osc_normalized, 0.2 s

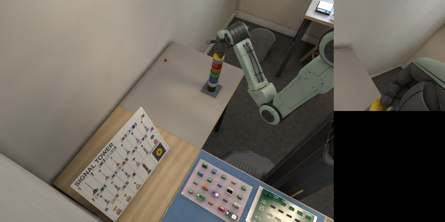R 455 -239 294, 0 0 -100, 41 -91 0, 12, tips 15 41 148, 31 71 149, 8 73 149, -14 52 67. Base. Camera 264 647 1178, 25 -46 -85, -88 -47 -1

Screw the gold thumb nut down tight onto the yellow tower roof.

[-0.001, 0.000, 0.002, -0.002, 0.006, 0.050, 0.99, -0.057, -0.137, 0.051, 0.013, 0.057, 0.019, 0.006, 0.074, 0.031, 0.000, 0.000, 0.000, 0.000, 0.000, 0.000]
